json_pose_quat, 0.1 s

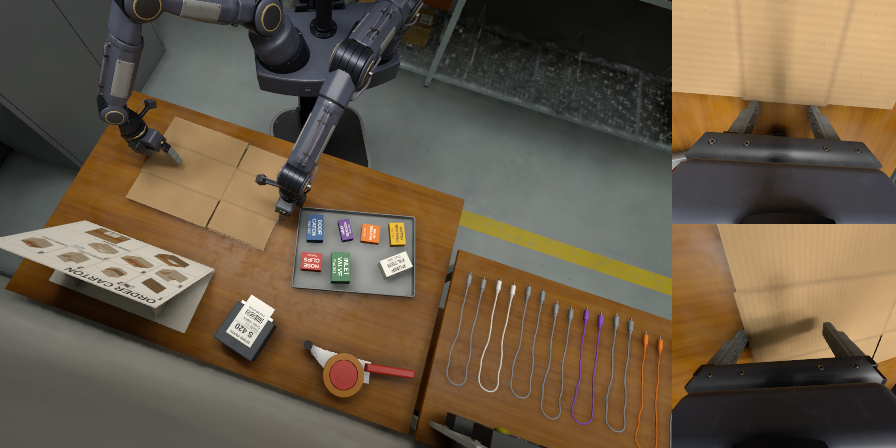R 319 -555 836, 13 22 -97, 48 84 25, 110. L 528 -189 813, -6 -12 -99, -87 49 0, 70. Base. Camera 978 -177 1937, -31 11 -94, 15 99 6
{"right": {"position": [0.319, -0.555, 0.836], "rotation": [0.033, 0.253, 0.959, 0.123], "gripper": 0.110}, "left": {"position": [0.528, -0.189, 0.813], "rotation": [0.057, 0.504, -0.861, 0.034], "gripper": 0.070}, "base": [0.000, 0.000, 0.000]}

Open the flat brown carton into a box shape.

{"right": {"position": [0.323, -0.548, 0.839], "rotation": [0.033, 0.253, 0.959, 0.125]}, "left": {"position": [0.523, -0.196, 0.812], "rotation": [0.059, 0.504, -0.861, 0.035]}}
